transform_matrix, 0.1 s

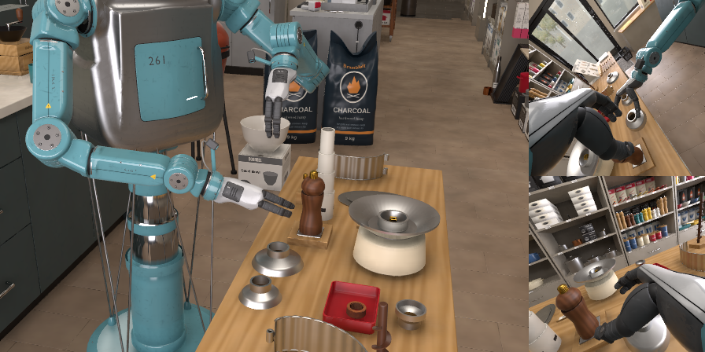R 489 14 911, 2 87 -49, 100 -1 2, 75, tips 15 1 124, 22 92 125, 4 92 125. L 397 96 1047, 0 0 -100, -67 74 0, 50, tips 14 -14 124, 24 -79 125, 6 -79 125. Base. Camera 1386 -862 1490, -67 63 -38, 68 73 2
right matrix: -0.009 1.000 0.022 0.489 0.492 -0.015 0.870 0.014 0.870 0.019 -0.492 0.911; gripper: 0.075; thumb: 0.015 0.001 0.124; index: 0.022 0.092 0.125; middle: 0.004 0.092 0.125
left matrix: -0.745 -0.667 0.001 0.397 -0.667 0.745 0.002 0.096 -0.002 0.001 -1.000 1.047; gripper: 0.050; thumb: 0.014 -0.014 0.124; index: 0.024 -0.079 0.125; middle: 0.006 -0.079 0.125
base: 0.000 0.000 0.000

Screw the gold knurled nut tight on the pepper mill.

done
